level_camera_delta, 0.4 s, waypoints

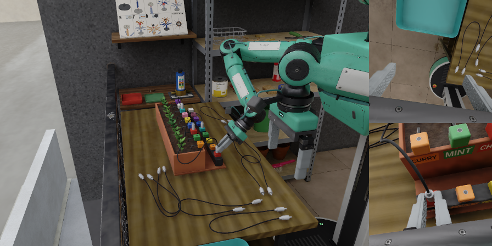R 132 668 1089, -69 71 -14, -20 0 98, 14. L 213 368 556, 0 100 0, -20 0 98, 110. Base. Camera 1569, -1 45 89, 100 2 0

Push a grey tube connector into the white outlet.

R500499499500500501517 L500500500 B500500500
